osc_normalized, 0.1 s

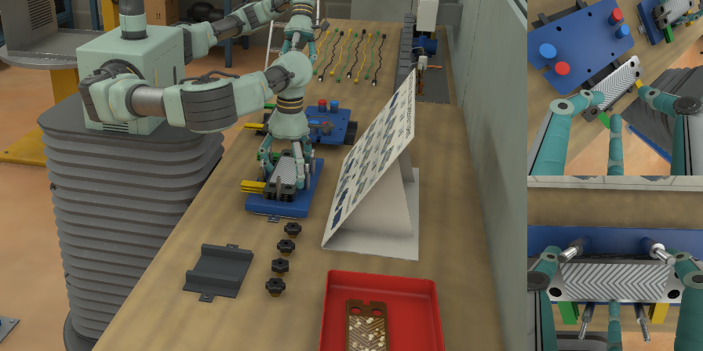R 453 -137 53, 0 0 -100, -47 -88 0, 117, tips 0 -83 146, 66 38 146, -36 19 147. L 386 284 168, 0 -53 -85, 0 -85 53, 45, tips 0 43 146, 22 -12 147, -21 -10 146. Base. Camera 687 -1395 692, -20 87 -46, 97 23 1

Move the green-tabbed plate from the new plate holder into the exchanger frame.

[0.004, 0.003, -0.001, 0.000, 0.000, 0.000, -0.44, 0.000, 0.036, 0.003, 0.050, -0.036, 0.001, -0.130, 0.070, 0.042, 0.000, 0.000, 0.000, 0.000, 0.000, 0.000, 0.37, 0.000, 0.000, 0.000, 0.000, 0.000, 0.000, 0.000, 0.000, 0.000, 0.000, 0.000, 0.000]
